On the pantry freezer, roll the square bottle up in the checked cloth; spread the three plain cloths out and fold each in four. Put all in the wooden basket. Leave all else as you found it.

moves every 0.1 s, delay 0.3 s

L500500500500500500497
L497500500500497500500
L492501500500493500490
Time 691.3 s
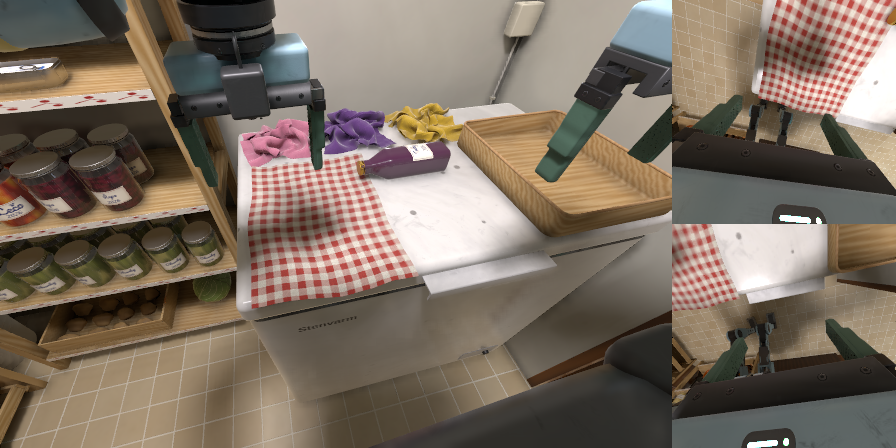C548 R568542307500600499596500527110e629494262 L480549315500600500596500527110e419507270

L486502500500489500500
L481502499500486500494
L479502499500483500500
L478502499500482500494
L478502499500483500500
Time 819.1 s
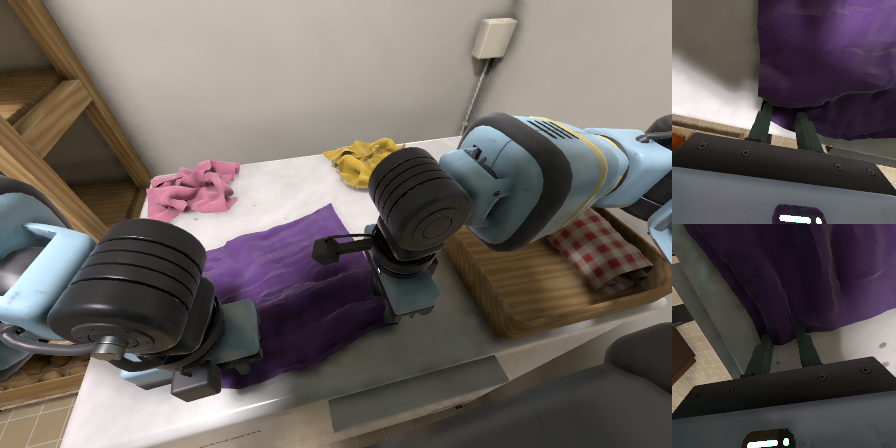C548 R519596294501600500473500596032e595544311 L467596273499600499596501527031e392529262

R500500497 L496501498
R500500497 L497501499
R501500498
hold
R500500500
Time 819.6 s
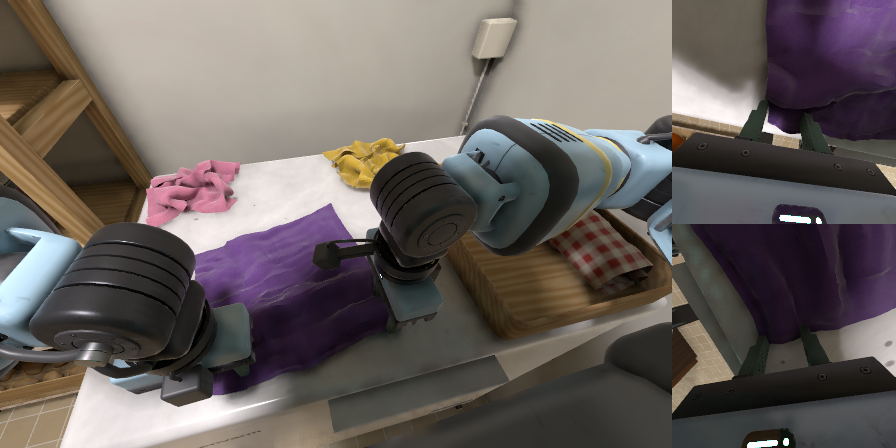C548 R520596292501600500474500596044e595545311 L465596272500600499596501527044e391529261

hold
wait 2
R500492500 L499493500
R500484500500499501503 L499485500
R499479500499499501500 L500479500500498500503
R500478500499499501500 L500477501501494500500
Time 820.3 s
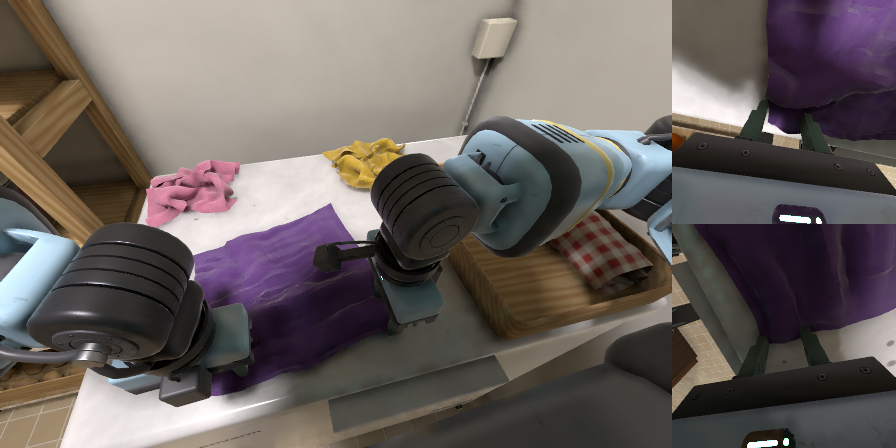C548 R520596292501600500474500596044e595545311 L465596272500600499596501527044e390529261

R500482502 L497482502501489500500e500486495
R500488504500498500500 L495489503500484500500e497489494
R500491507 L493492504500482500500
R500492509500498500500 L490491506500482500500
R501491510500498500500 L488490507500482500500
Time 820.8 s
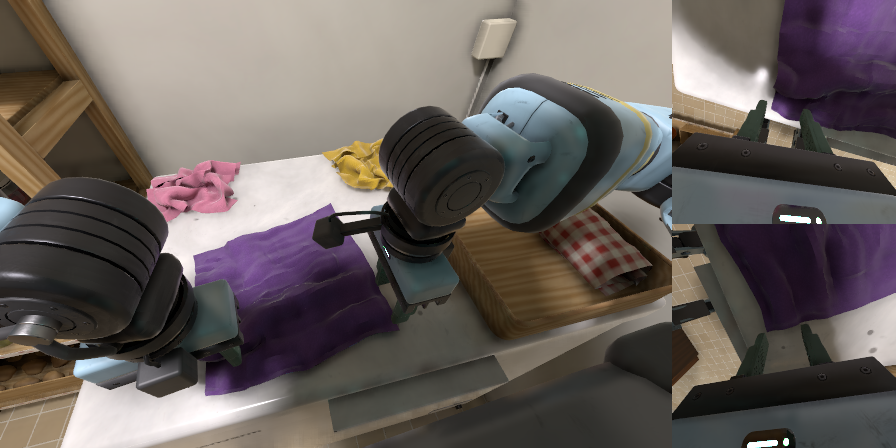C548 R520586293500600500472500596047e595540311 L464586272499600500592500538047e390524259

R501491510500497500500 L487491507500482500500
R501491512 L487491507500482501500
R501491512500498500500 L487491508500482501500
R501491512500498500500 L487492508500482500500e494493490
R501492511500498500500 L487492507500482500500
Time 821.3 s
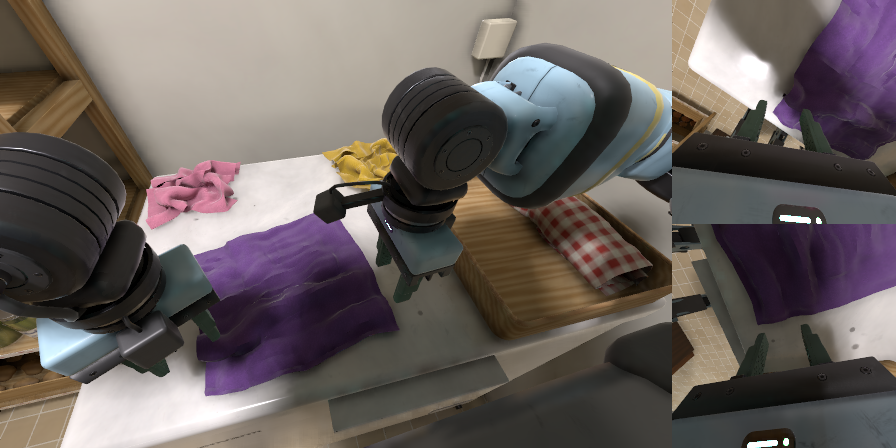C548 R520580298500600500468500595047e596537310 L458581275499600500574501568047e386521254

R501493510500498500500 L489493507501482500500
R501494508 L491494506501482500500
R501494508501499500500 L491494505500482500500
R501494507501498500500 L492494505500482500500
R501495507500498500500 L492494505500482500500
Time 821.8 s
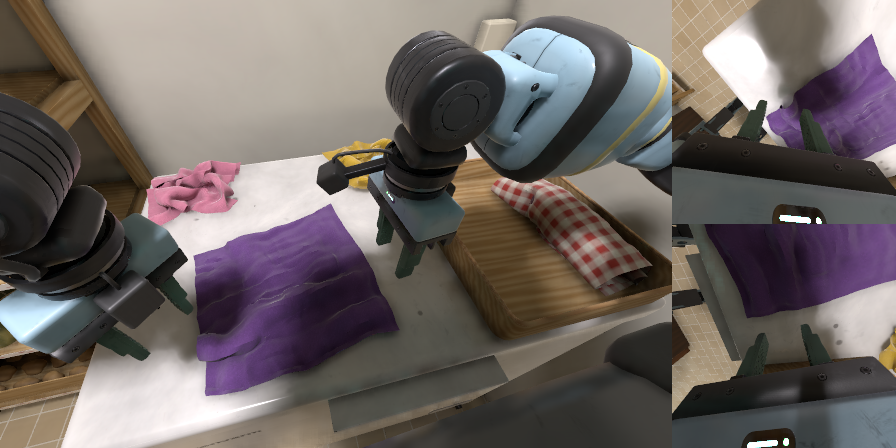C548 R521577303500600499464501593047e597536310 L452577279499600500549500587047e382518249

R502495507500498500500 L492495504500482500500e498494494
R502495507 L492495504500482500500
R502495507500499500500 L492495505500482500500
R501495507500498500500 L492495505500482500500
R501495507500498500500 L492495505500482501500
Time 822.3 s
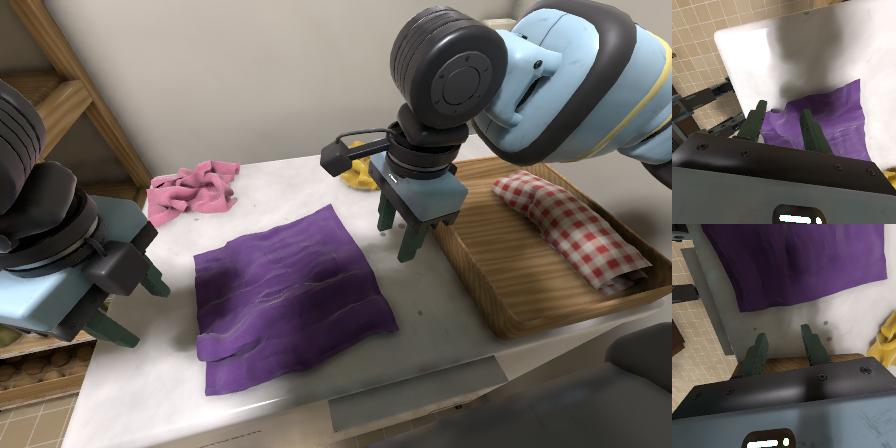C548 R521573308500600500461500592047e597535310 L447573282499600500513500599047e380517245

R501495507 L492495505501483501500
R502496507500499500500 L493496504501483500500
R502496507500498500500e501495499 L493496504500484500500
R502497506 L493497504500485500500e500495496
R501498505500499500500 L495498503500488500500
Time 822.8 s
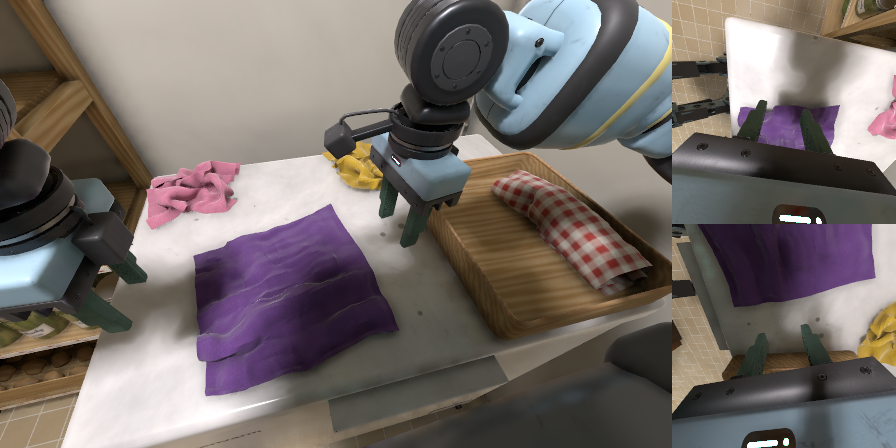C548 R522570312500600500459500591047e598534310 L443570285499600500479500598047e379515243

R501498503 L497498502500492500500
hold
L499500500500499500500
hold
hold
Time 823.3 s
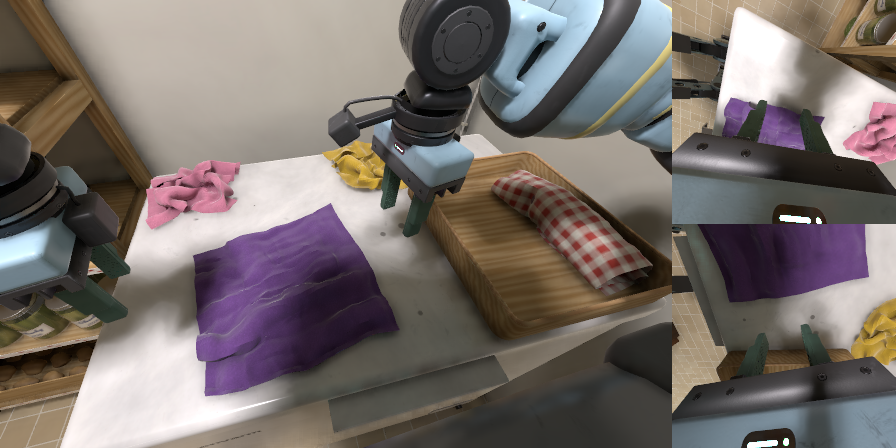C548 R523569314500600499457501590047e598532309 L440569286499600500457500590047e379513241

R494501495500500500497 L501501502
R487503490500501500493 L503503505500500500497
R480504485 L504504509
R475504481500501500489 L504505511500501500500
R474505479500502500500 L504506511
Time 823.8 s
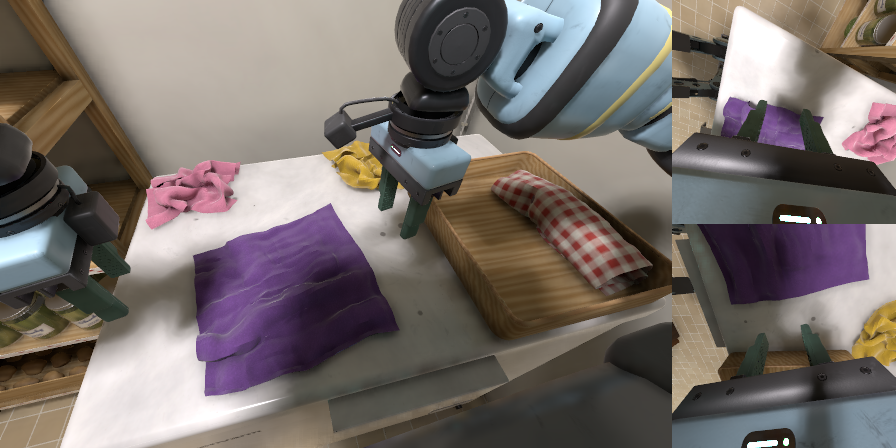C548 R521569313500600499457500590047e597532310 L440569287499600500457500590047e378513241

R474505479500502500485 L504506511
R474505480500502500500e473497506 L505506511
R474505480500502500496e473496505 L505505511501500500497
R474504479500502500500e472497504 L505505511501501500497
R474505479500502500496e470498503 L504506511
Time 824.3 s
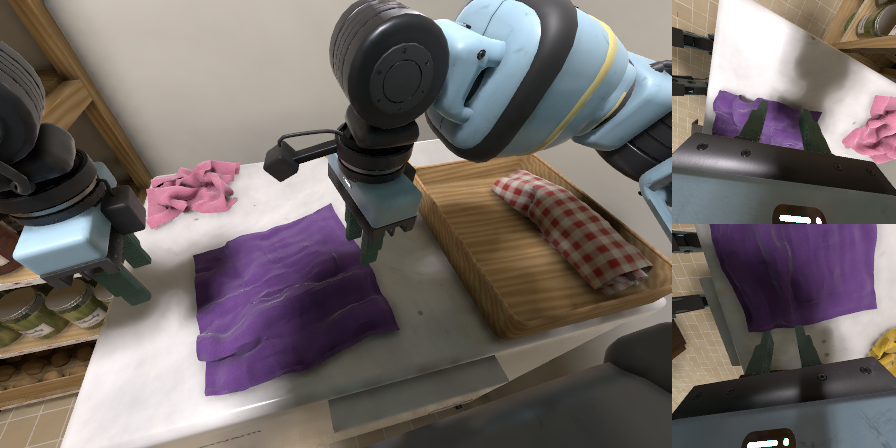C548 R508572302500600500460500592032e585532313 L442572293499600499458500591044e381515246

R474506480500502500500 L504507511
R474506479499502500494 L504507511
R474505479499503501500 L505505512
R474507479500503500494 L505507511500501500497
R474507480500503500500 L504508511
